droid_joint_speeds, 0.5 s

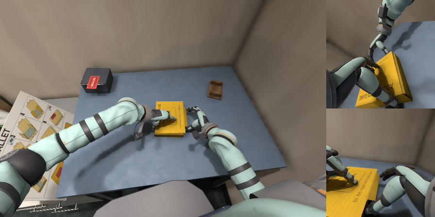R joints -16 14 -5 118 17 -37 60, 411 -241 811, 50 47 -73, 83 -51 23, 77, tips 11 -9 103, 18 81 105, 3 81 105. L joints 54 16 -66 81 81 -46 -14, 409 -136 819, 2 -22 -98, -7 97 -22, 62, tips 12 12 103, 13 -89 104, 5 -37 62. Torso joints 273. Base. Head -17 50. Camera 113 -23 1390, 54 -19 -82, -29 -96 3

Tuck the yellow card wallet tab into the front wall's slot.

[-0.04, 0.02, -0.04, -0.09, -0.10, 0.34, -0.10, 0.07, 0.003, 0.011, 0.002, 0.000, 0.000, 0.000, 0.000, 0.000, 0.000, -0.01, -0.03, 0.00, -0.02, -0.01, 0.03, -0.03, 0.38, 0.003, -0.004, 0.000, 0.000, 0.000, 0.000, 0.000, 0.000, 0.000, 0.000, 0.000, 0.000, 0.000, 0.00, 0.00]
